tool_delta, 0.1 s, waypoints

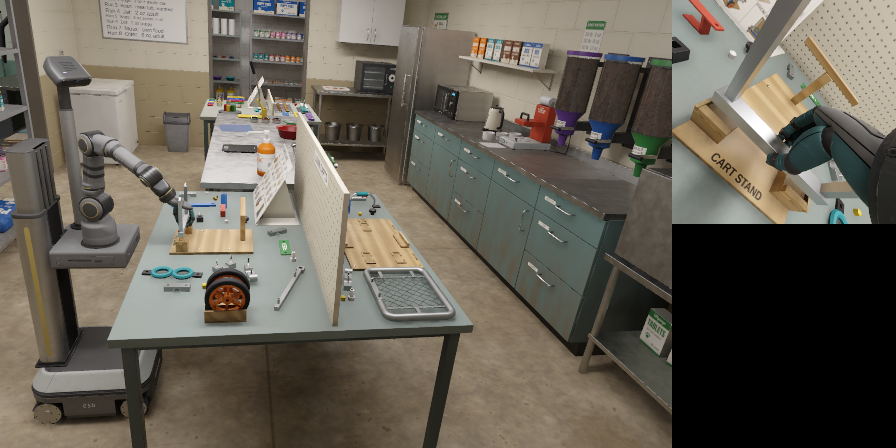R -523 748 1696, -1 100 0, 98 1 22, 15, tips 14 25 105, 18 53 105, 4 52 105. Base. Camera 831, 3 38 92, 100 -8 0

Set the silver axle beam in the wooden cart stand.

R502502505500500499486t499514495i500493498m500492496 B500500499
